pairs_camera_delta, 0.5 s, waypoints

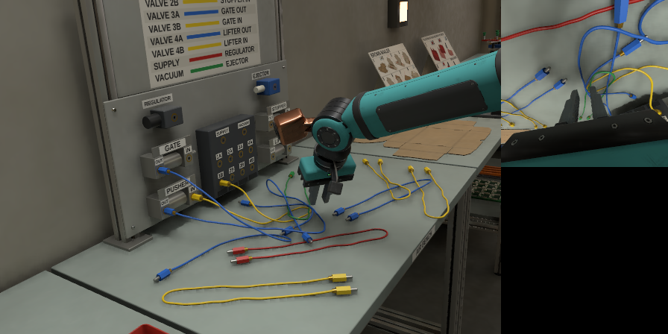R 156 70 1086, -6 68 73, -97 14 -21, 21. Camera 472, -7 -95 -31

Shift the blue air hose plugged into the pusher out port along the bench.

position x=+3 y=+28 z=+8 rotation rx=+0.1 ry=+1.5 rz=+0.4 grip=-3
